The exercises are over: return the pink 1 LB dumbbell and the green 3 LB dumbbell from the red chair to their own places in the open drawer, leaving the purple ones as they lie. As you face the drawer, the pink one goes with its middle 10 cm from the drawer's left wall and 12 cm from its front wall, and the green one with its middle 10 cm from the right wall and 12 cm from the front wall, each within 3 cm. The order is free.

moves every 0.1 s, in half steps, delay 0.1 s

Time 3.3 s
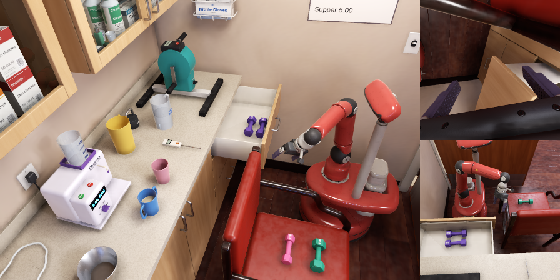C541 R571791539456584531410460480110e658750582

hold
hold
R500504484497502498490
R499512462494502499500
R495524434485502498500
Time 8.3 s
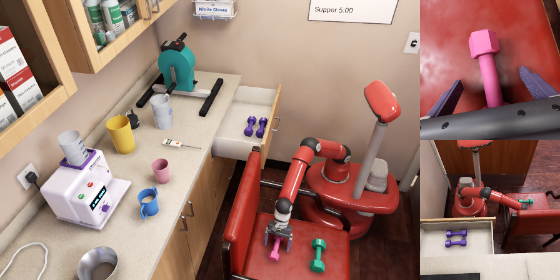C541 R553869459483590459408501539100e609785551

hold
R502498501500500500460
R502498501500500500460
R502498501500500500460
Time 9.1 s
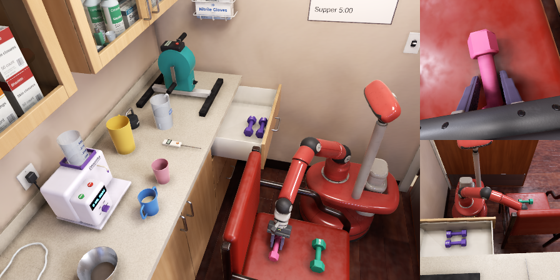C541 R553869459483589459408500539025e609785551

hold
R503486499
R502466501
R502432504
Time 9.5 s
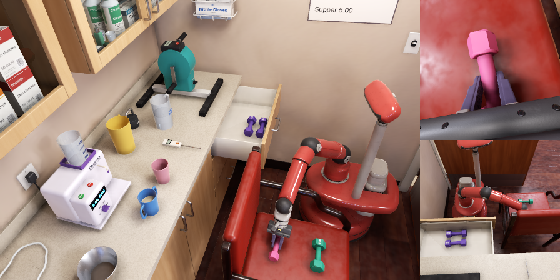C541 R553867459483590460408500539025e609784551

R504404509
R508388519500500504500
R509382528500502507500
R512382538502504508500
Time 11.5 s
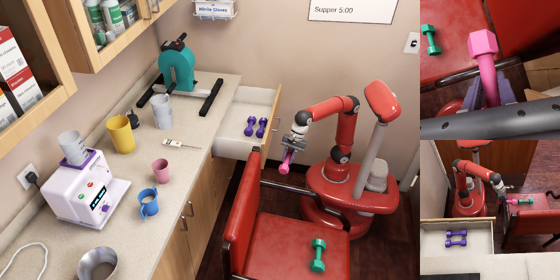C541 R571780528467589469411481541025e665749586

R491444609
R479446609503502502500
R469448610502504504500
R459456608501506505500
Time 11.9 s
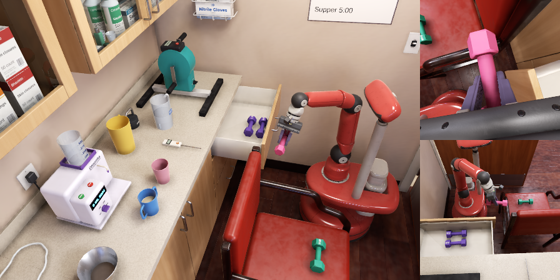C541 R568769549466590472411479541025e666749588

R449462605501506505500
R442470601500508507500
R434478598499508506500
R427492594497508505500
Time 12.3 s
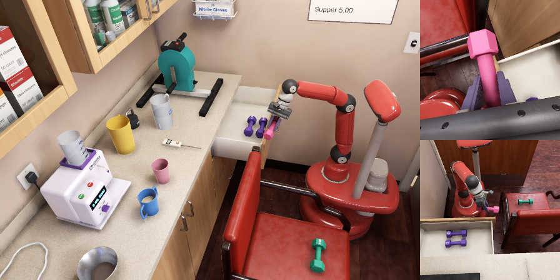C541 R556763570461588474414476546025e657750591

R422506588497508505500
R421526578493508503500
R423542570491508499500
R427562559487504495500
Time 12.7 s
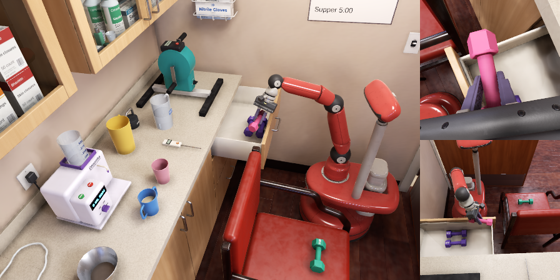C541 R539768586459587473417477551025e643753596

R436576548487500487500
R448586536485498482500
R461594526487496476500
R473592519492496479500
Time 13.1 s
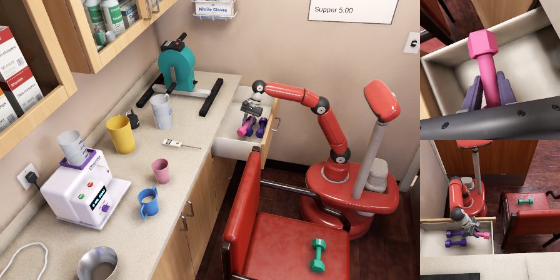C541 R527786594470588464415492552025e627760603

R484582511496496484500
R494562506
R501546503
R503526502
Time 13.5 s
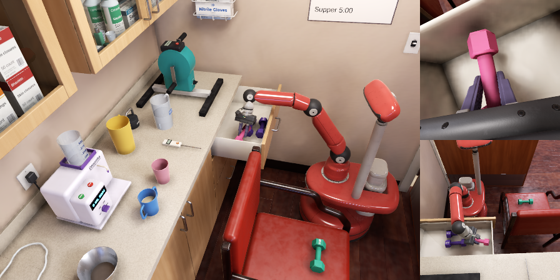C541 R524801596477590462414500550025e623763605

hold
hold
hold
R502496501
R502500501
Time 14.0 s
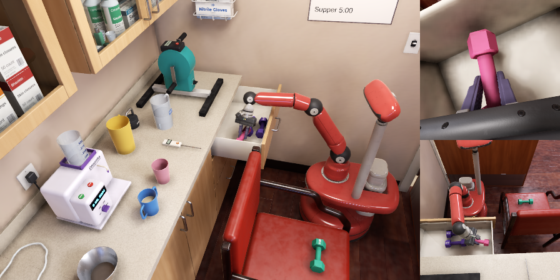C541 R525803596477590462414500550025e624763605

R502514501
R502532501
R502544501
R503546502
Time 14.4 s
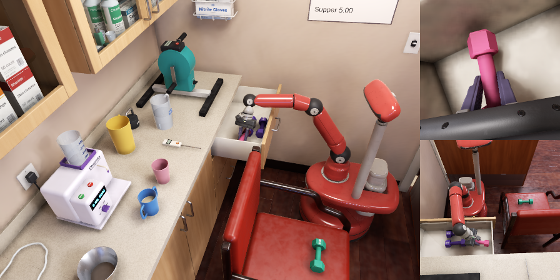C541 R524809596477590462414500550025e624763605

R503540502
R503534502
R502524501
R502514501
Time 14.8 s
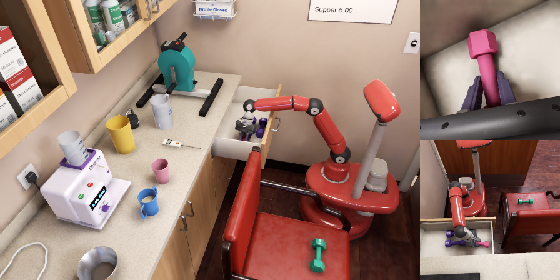C541 R524818596477590462414500551025e624762605

R503504502
hold
hold
R502502501501500498540
R502500501501500498540
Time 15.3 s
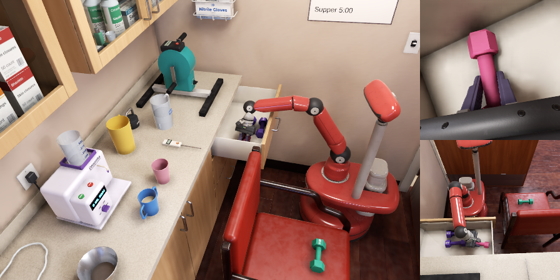C541 R525818596477590462414500551026e624763605

R501498498500500500540
R503492499499500502540
R503476499500500500539
R502456501
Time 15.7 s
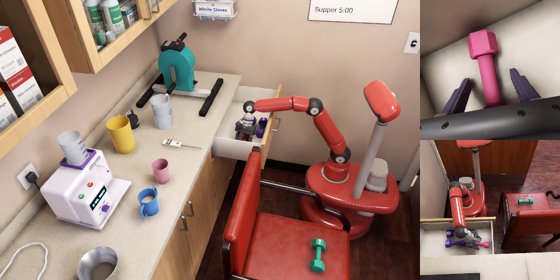C541 R525818596477590462414500551082e624763605

R501428498
R502404497499502502500
R503390490493510508500
R504388486491520515500
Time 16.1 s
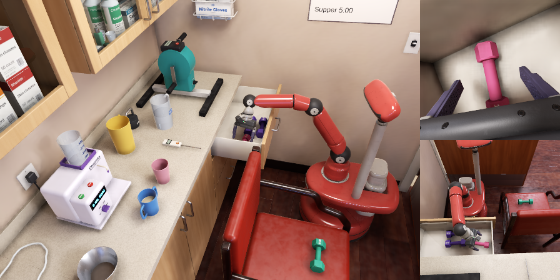C541 R524802595477590462414499552100e624762604

R503388479490526520500
R505390473494530522500
R512396461498528520500
R520402447502526515500
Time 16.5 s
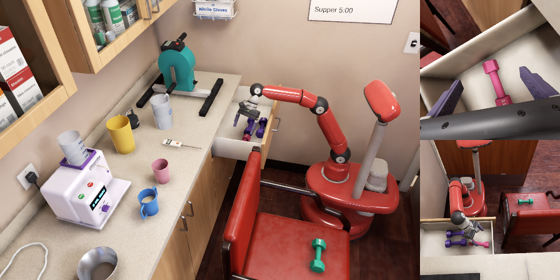C541 R525780590458583464426492567100e634757600

R532420431506520510500
R543442416507516504500
R556462410507512500500
R563478407508510495500
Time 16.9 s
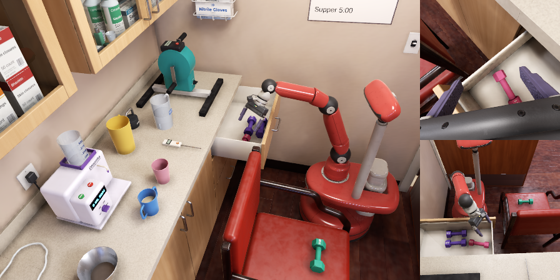C541 R532765575449582473437485576100e643753592

R569492408507506492500
R573502406507502492500
R576510408505498491500
R577516411503496490500
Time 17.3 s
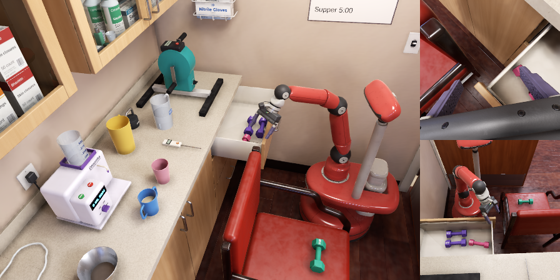C541 R546764556452585479439484577100e652751588

R574526411503494490500
R570532409502492492500
R569538408500490493500
R565542411499488495500
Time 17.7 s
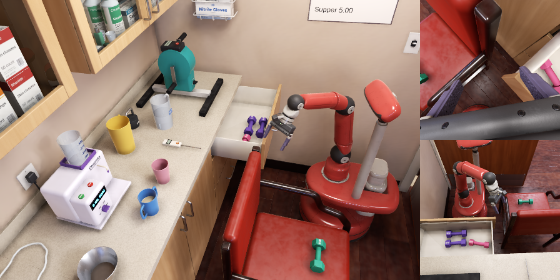C541 R561770537458588479435486574100e659750586

R561548410499486495500
R558552411498486496500
R554556409498486496500
R553560411497486498500
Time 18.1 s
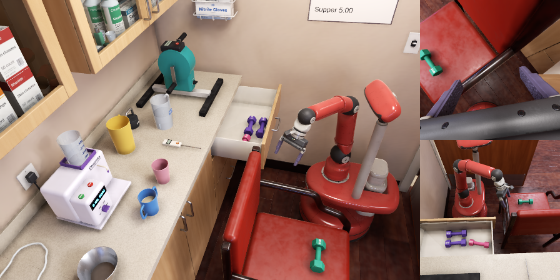C541 R573781519463589475428489568100e662749585

R549564410495484497500
R545564413495484497500
R542566413495484497500
R541568412497482498500
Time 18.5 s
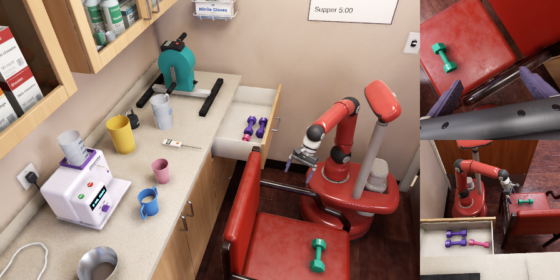C541 R582794500468589469421492560100e660750582

R541570412495482497500
R541570412495484497500
R537572415494484499500
R537572415496484500500
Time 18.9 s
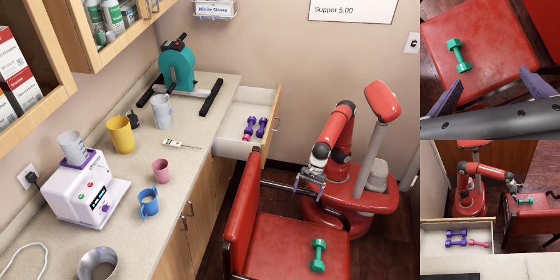C541 R591808482473589463414495551100e653752576

R533576417497486498500
R533576417497486498500
R531580421495486497500
R529582424494488499500
